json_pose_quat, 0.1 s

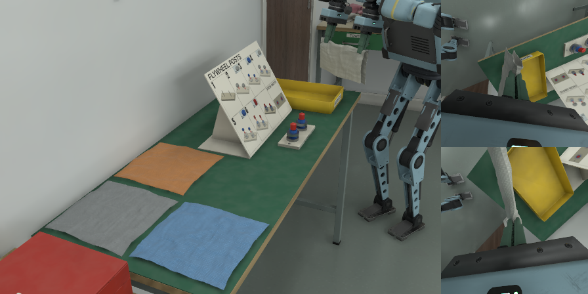R 421 -114 213, 26 -1 -97, 97 2 26, 2. L 423 74 212, 25 0 -97, 97 1 25, 2. Base. Camera 1756 1316 721, -44 -77 -46, -86 51 -4
{"right": {"position": [0.421, -0.114, 0.213], "rotation": [0.098, 0.693, 0.709, 0.085], "gripper": 0.002}, "left": {"position": [0.423, 0.074, 0.212], "rotation": [0.088, 0.697, 0.707, 0.087], "gripper": 0.002}, "base": [0.000, 0.000, 0.000]}

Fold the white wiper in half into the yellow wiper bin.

{"right": {"position": [0.421, -0.115, 0.213], "rotation": [0.097, 0.693, 0.710, 0.084], "gripper": 0.003}, "left": {"position": [0.424, 0.074, 0.212], "gripper": 0.003}, "base": [-0.003, -0.007, 0.006]}
